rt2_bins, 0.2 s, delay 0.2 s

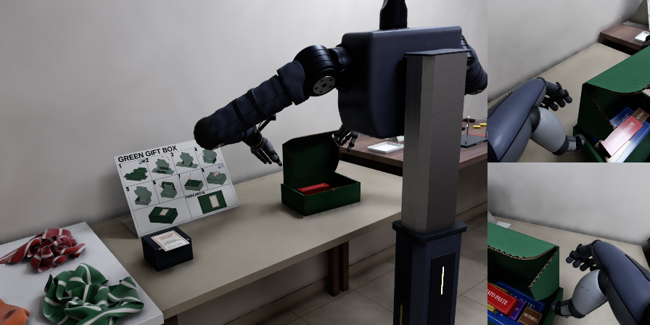R 522 -146 194, -4 54 -84, 99 16 6, 68, tips 15 5 124, 21 89 125, 4 89 125, -13 89 122, -27 91 108. L 515 144 184, -13 -56 -82, -97 24 0, 58, tips 15 -10 124, 21 -83 125, 4 -84 125, -13 -84 122, -27 -86 109. Base. Camera -951 813 658, 90 -33 -28, -36 -93 -7

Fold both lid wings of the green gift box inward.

0 125 135 132 129 121 100 48 128 126 128 128 130 128 128 131 128 128 130 128 128 129 128 128 128 128 128 128 128 101 128 128 128 128 128 128 128 128 128 128 128 128 128 128 128 128 128 128
